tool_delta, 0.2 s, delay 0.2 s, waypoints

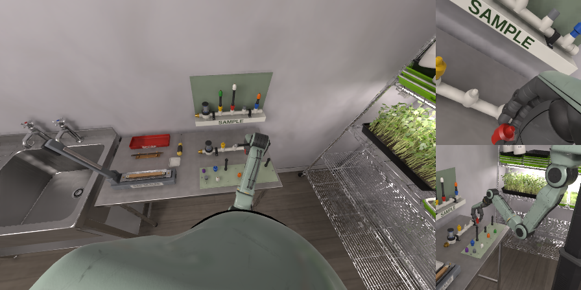R 182 720 541, 0 100 0, 14 0 99, 19, tips 20 37 148, 31 76 150, 8 75 150, -14 50 69. Base. Head 25 51. Camera 818, 0 78 63, 100 0 0

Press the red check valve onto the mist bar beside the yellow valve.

R562547480499500500486t501513496i499493498m500494498r500502498 B501500500 E499500
